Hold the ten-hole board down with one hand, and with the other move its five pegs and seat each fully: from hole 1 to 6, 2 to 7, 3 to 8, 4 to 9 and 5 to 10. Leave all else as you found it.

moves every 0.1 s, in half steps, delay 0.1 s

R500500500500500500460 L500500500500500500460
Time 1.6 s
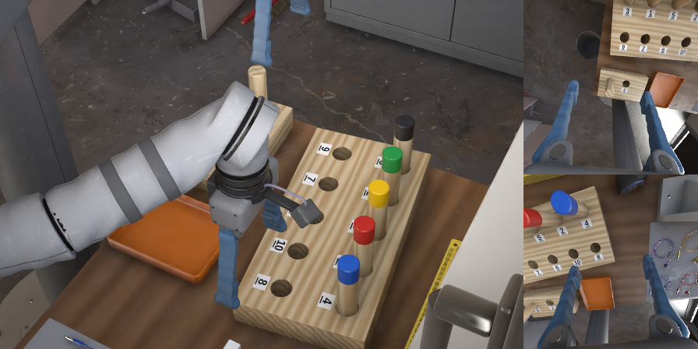C547 R485727424500600500455500411124e408677395 L497706518500600500454500411124e490650601

R505496504500500500460 L504504499498500501460
R512490511500498500460 L508508497497500502460
R529476529500496500500 L520520494491498504500
R548460545500494500500 L531530489483498507500
R565444560500492500460 L543546485475496510460
R575434572500490500468 L555556482470496513460
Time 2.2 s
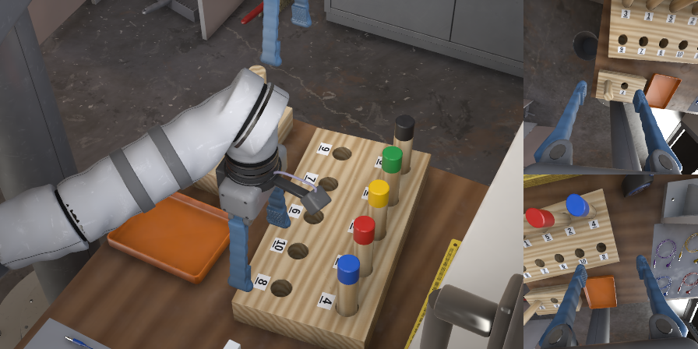C547 R490723429500600500457500410084e417674398 L500709516497600494455493411077e489658603

R582432578500488500500e598462559 L563564479466496514460
R587434581500488500500e600462570 L568568478464494515460
R592446585500488500500e598468581 L569568480464494515472
R595460590499488498500e596472592 L570568479464494515500
R596484592499488498500e590486604 L569568477463494513500
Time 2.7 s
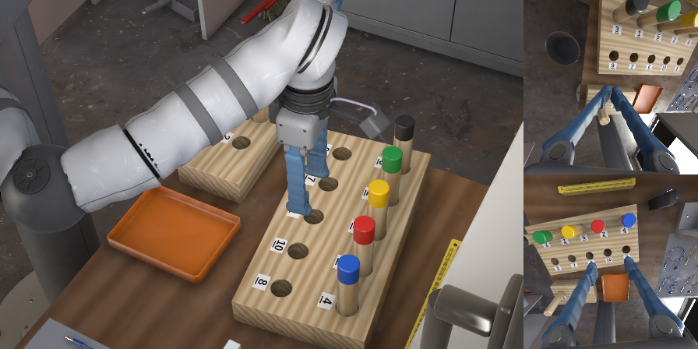C547 R509709446499600500464500407054e438666414 L514723512485594470461467414000e484675605

R596504592499488498500e583498615 L569568477463494513500
R594526589499488498500 L566564480465494512500
R588546583499488498500 L561560480466494511500
R574558570501490497500 L552552484472494509500
R561560558501492497500 L543542485477494509500
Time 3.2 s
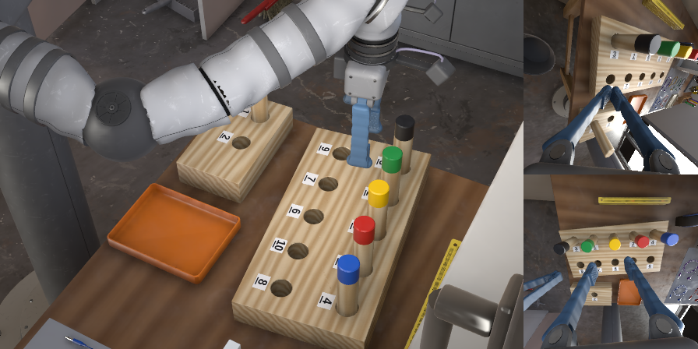C547 R527711463499600500472500404054e452666434 L526735508478583449468444424000e481685600

R544550540501494497500 L533532488482496505500
R531538527 L523520491488498503500
R517524515498498497500 L514512495
hold
hold
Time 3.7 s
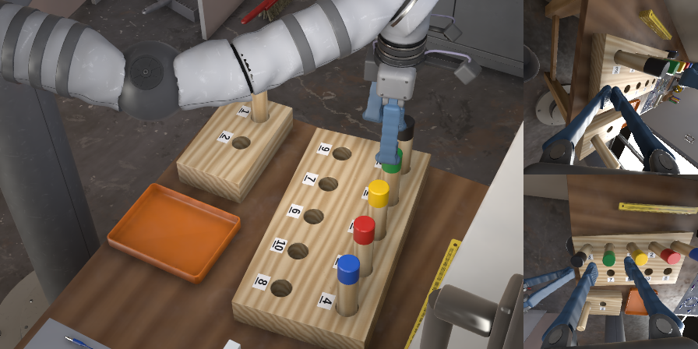C547 R536721472499600500476500403054e457667450 L533742506475574438473433431000e480688592

hold
hold
L499504498
L496512491
L493518478
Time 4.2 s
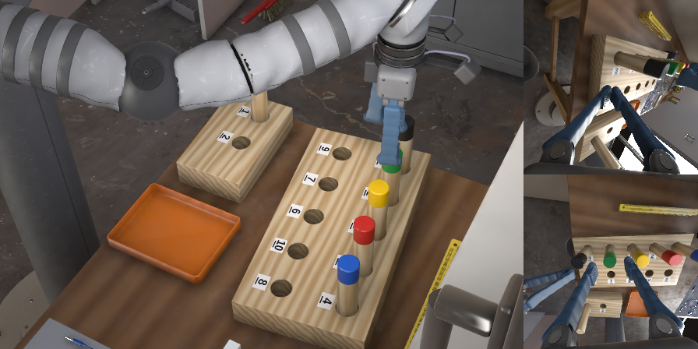C547 R536721472500600500476500403054e457667450 L533742506475575438473433431000e480688592

L486524466
L484526458
L486522468
L493518483
hold
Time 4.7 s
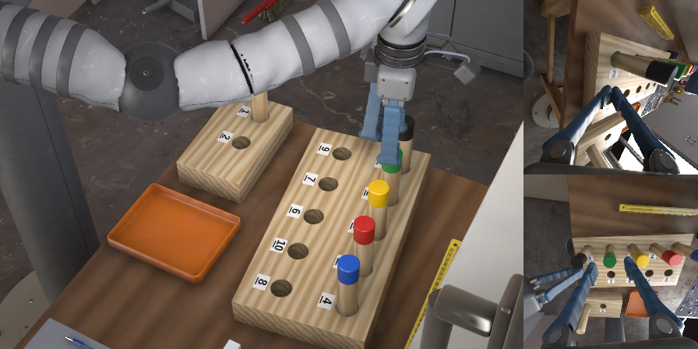C547 R536721472500600500476500403054e457668450 L531747499475575438473433431000e479690587

hold
hold
R500502500
R500512500 L500502500
R500528500 L500506500
R500554500 L500510500
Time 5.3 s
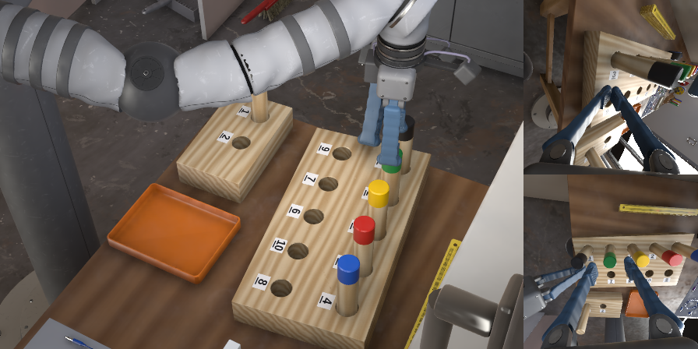C547 R536722472500600500476500403054e457668450 L531748499475575438473433431000e479690587

R500578500
R499588498 L500506500
R499582498 L500506500
R500562500 L500508500
R500542500502500499460 L500508500
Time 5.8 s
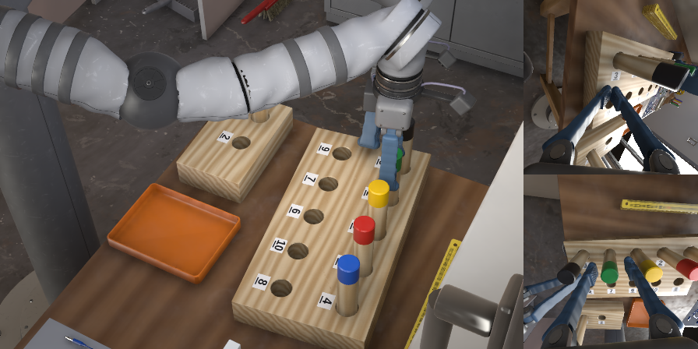C547 R536737472499600500476500403054e456674452 L531750499475575438473433431000e478691586

R500524500502500499460 L500506500
R500512500502500499460 L500506500
L500508500
R501502502500500500461 L500510500
hold
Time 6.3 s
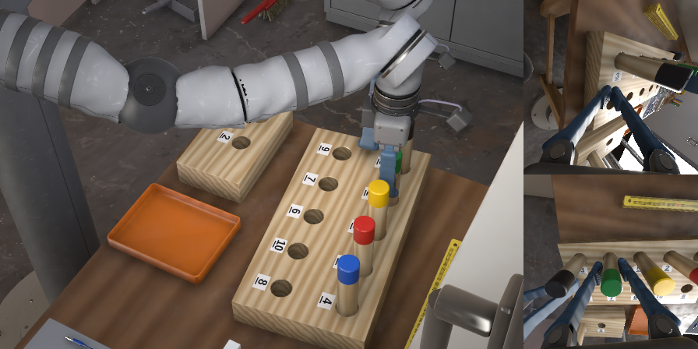C547 R536742472500600500476500403028e455676453 L531751499475574438473433431000e478691586

hold
hold
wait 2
R502490499
R502476499
R502450499
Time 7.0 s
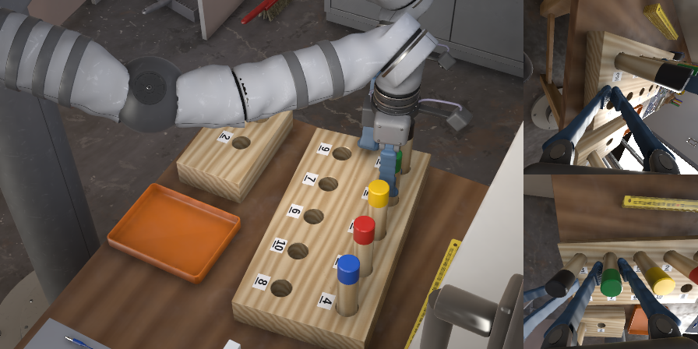C547 R536742472500600500476500403028e455676453 L531751499475574438473433431000e478691586

R500430500
R500416500
R496414498
R477424494
R452442487
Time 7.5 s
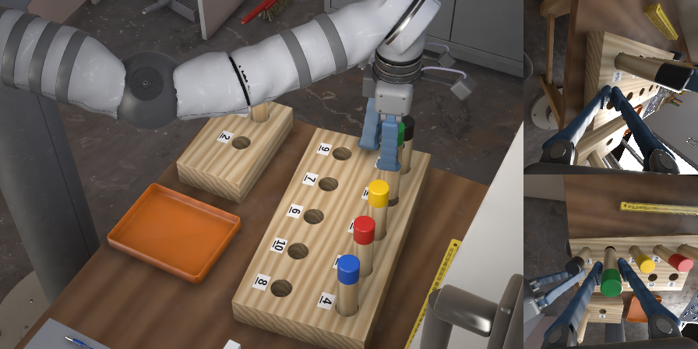C547 R536726472500600500476500403028e456671450 L531751499475574438473433431000e478691586

R422464478
R400482474
R389500471
R390510473
R407524476
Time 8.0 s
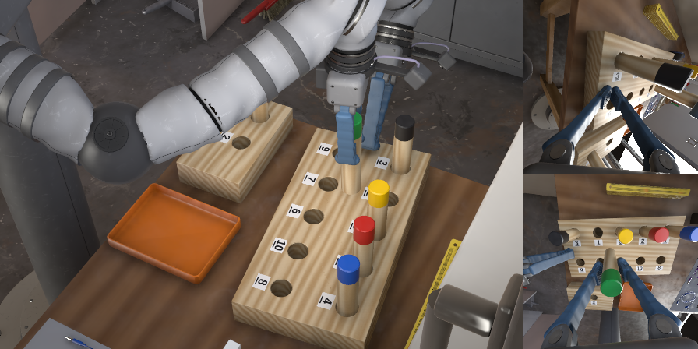C547 R518720468502600500476500403028e447675431 L531751499475574438473433431000e478691586

R430532482
R459536489 L500510500500500500500
R481530496
R492520498
hold
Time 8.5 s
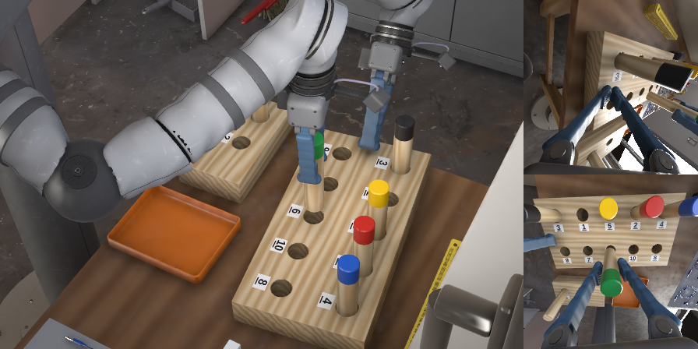C547 R507726465500600500476500403028e439680421 L531751499475574438473433431000e478691586

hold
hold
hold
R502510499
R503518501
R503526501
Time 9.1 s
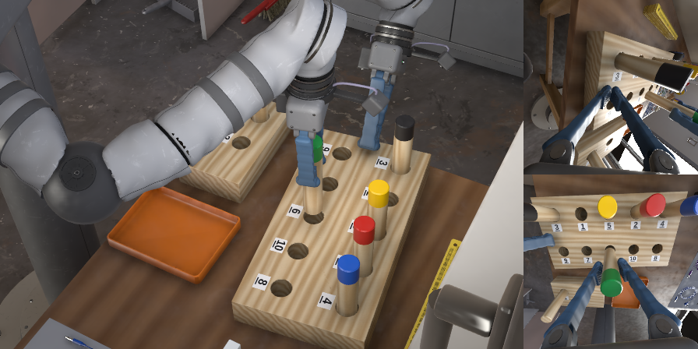C547 R506727465500600500476500403028e438680421 L531751499475574438473433431000e478691586

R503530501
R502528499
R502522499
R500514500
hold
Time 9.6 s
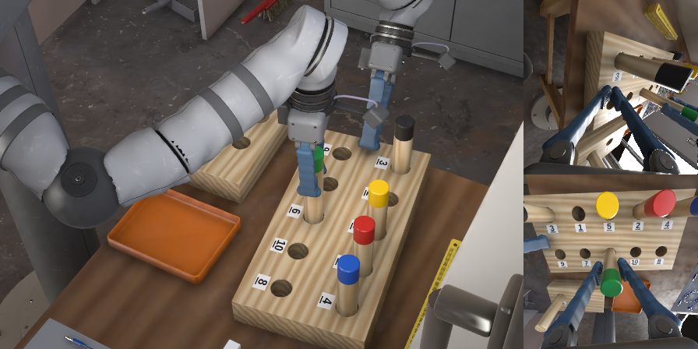C547 R507733465500600500476500403028e437684422 L531751499475574438473433431000e478691586

hold
hold
R502508499
R502518499e496518508
R502532499
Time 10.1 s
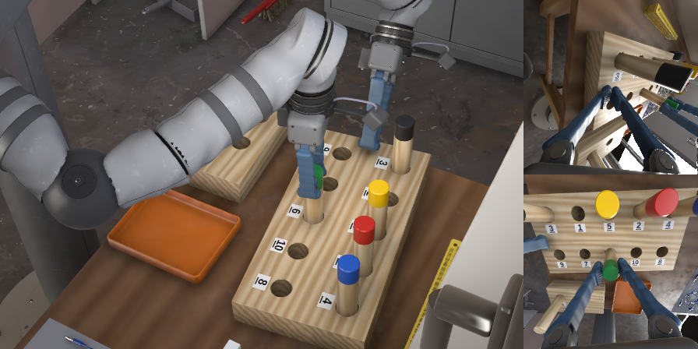C547 R507734465500600500476500403028e437685422 L531751499475574438473433431000e478691586

R500544500
R500544500
R500536500
R500524500
R500516500
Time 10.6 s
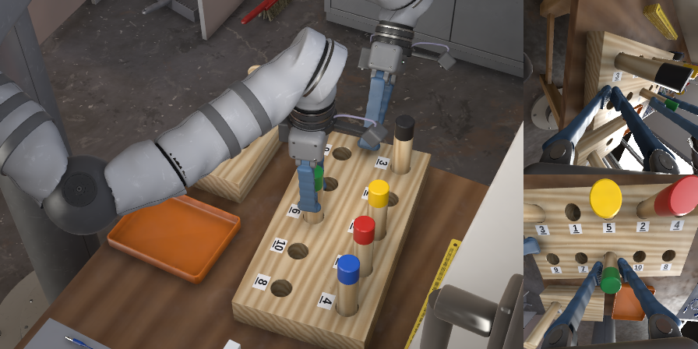C547 R507742465500600500476500403028e435690424 L531751499475574438473433431000e478691586

R502510499
hold
hold
hold
R500502500499500498526
hold
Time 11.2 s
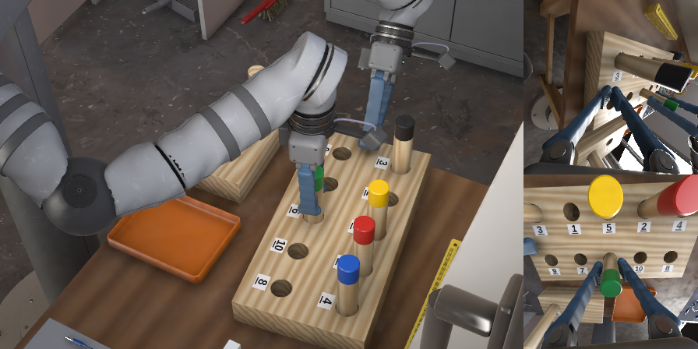C547 R507743465500600500476500403028e435691424 L531751499475574438473433431000e478691586

hold
hold
hold
hold
R502494499
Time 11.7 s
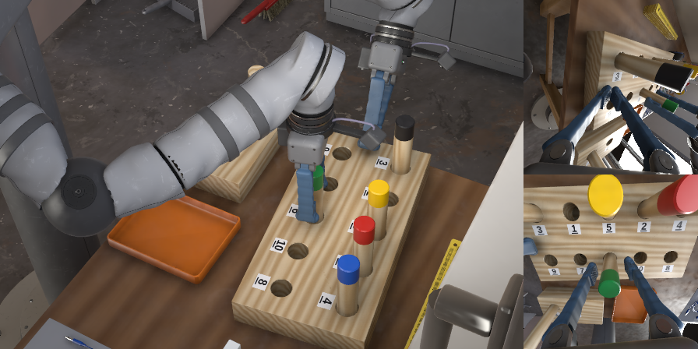C547 R506743465500600500476500403054e435691424 L531751499475574438473433431000e478691586

R502484499
R502460499
R500434500
R502406499e522442483
R500386500e525426480
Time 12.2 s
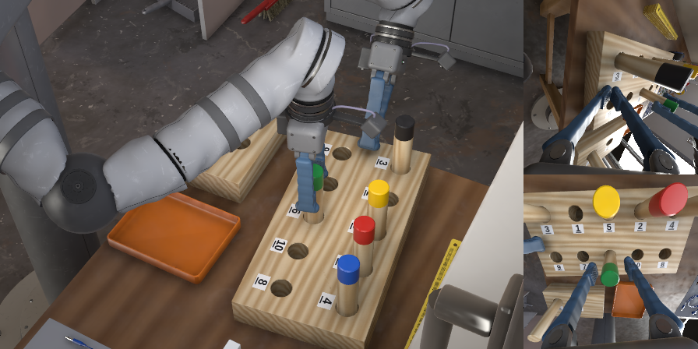C547 R507735465501600500476500403054e436687423 L531751499475574438473433431000e478691586

R503380493e524418479
R501384480e519414475
R505406453e506428469
R507436421e488452465
R513478397e478484467
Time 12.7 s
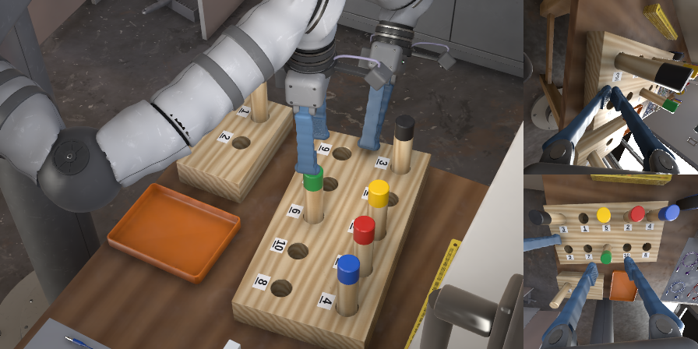C547 R507712460501600500476500403054e440671417 L531751499475574438473433431000e478691586

R521516392501500502500e477514480
R531556411e488542503
R543592439e500562532
R551614465e512570553
R554620480
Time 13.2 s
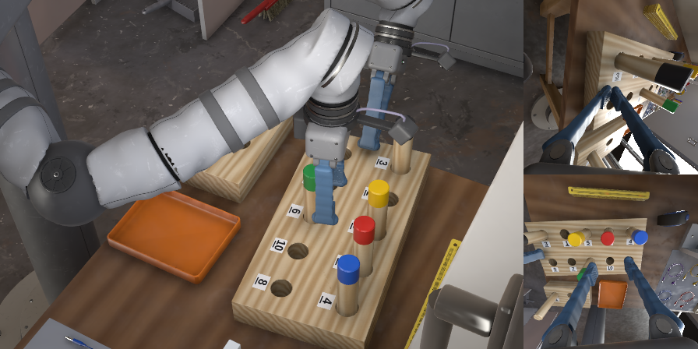C547 R514722441499600501476501403054e437677417 L531751499475574438473433431000e478691586

R550610488
R542594491
R533570495
R522550497
R516530499498500497460
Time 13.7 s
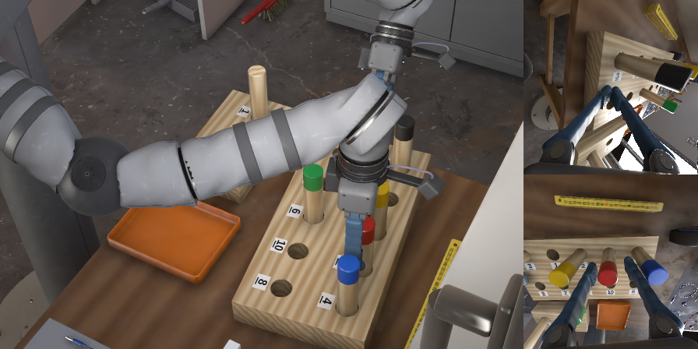C547 R522740439499600501476500403054e441684427 L531751499475574438473433431000e478691586

R508516502499500498460
R504508499499500498460
hold
R502502499500500500460
R500502500500500500490
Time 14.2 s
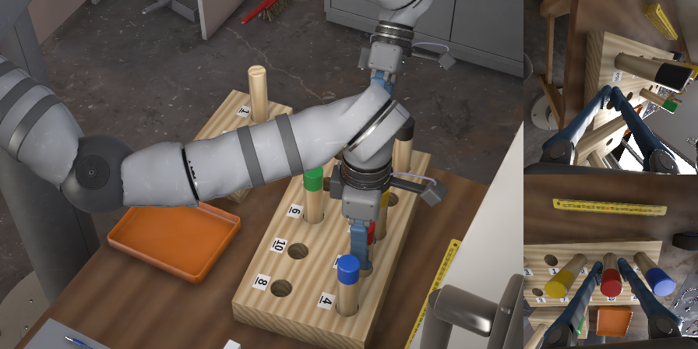C547 R523742439500600500476500403028e441685428 L531751499475574438473433431000e478691586

R500502500500500500490
R500502500500500500490
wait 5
R500488500
R500472500
R502444499
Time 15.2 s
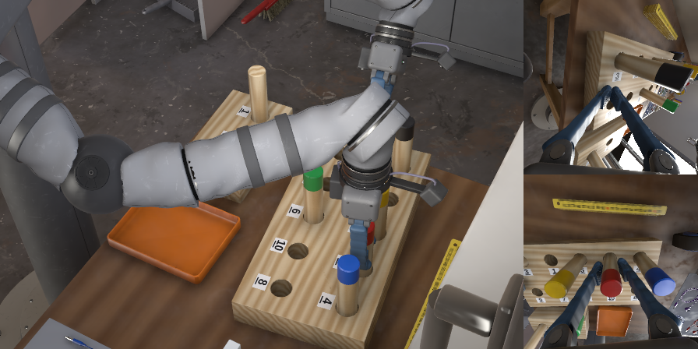C547 R523742439500600500477500403028e441685428 L531751499475574438473433431000e478691586

R502422499
R502404499
R500398500
R502394499
R501394502
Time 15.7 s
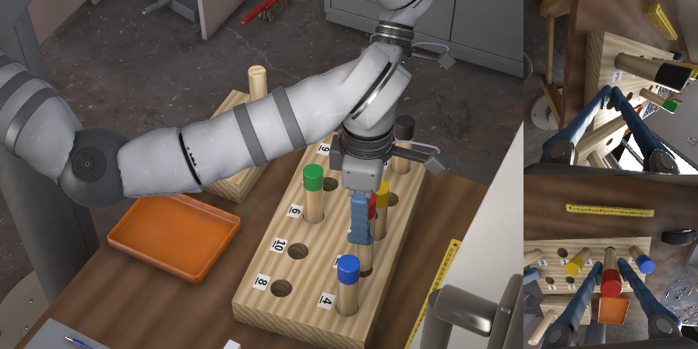C547 R523724439501600500477500403028e443675424 L531751499475574438473433431000e478691586

R500394507
R496398522
R490416553
R481440583e511448498
R475468609
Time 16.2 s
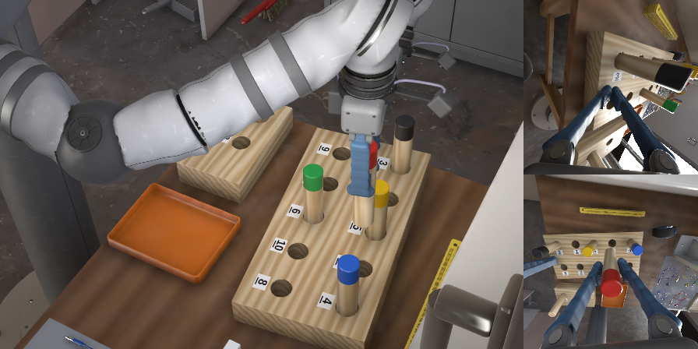C547 R522704442501600500476500403028e445664422 L531751499475574438473433431000e478691586

R470486624
R469498632
R469506632e521498534
R473528617e519518538
R477556598e513540537
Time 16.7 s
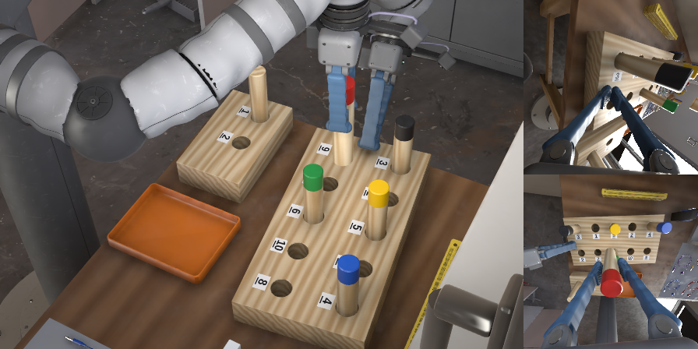C547 R516700468500600499477499403028e449659426 L531751499475574438473433431000e478691586

R485586563e501564530
R492602534
R498602511
R501590504
R501566502
